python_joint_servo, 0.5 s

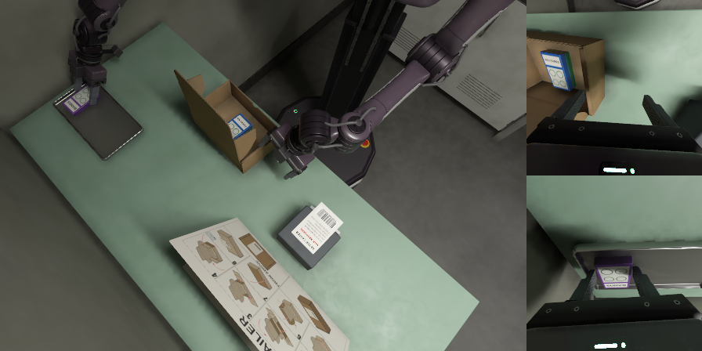R joints 41 56 -83 26 -14 17 90, 508 -692 23, 53 -18 -83, 25 97 -5, 62. L joints 6 -9 -18 86 -47 -76 46, 448 -62 86, 12 -34 -93, 36 89 -28, 100. Torso joints 866. Base. Camera 768 60 902, -30 -15 -94, -47 88 1
right.servo_j([0.716, 0.970, -1.442, 0.462, -0.239, 0.299, 1.566])
right.gripper.move(0.062)
left.servo_j([0.099, -0.150, -0.320, 1.495, -0.817, -1.324, 0.797])
left.gripper.move(0.100)
torso.move(0.866)
base.move(0.000, 0.000, 0.000)

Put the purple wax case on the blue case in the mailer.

right.servo_j([0.712, 0.982, -1.438, 0.483, -0.238, 0.289, 1.567])
right.gripper.move(0.052)
left.servo_j([0.099, -0.150, -0.320, 1.496, -0.817, -1.324, 0.797])
base.move(0.000, 0.000, 0.001)
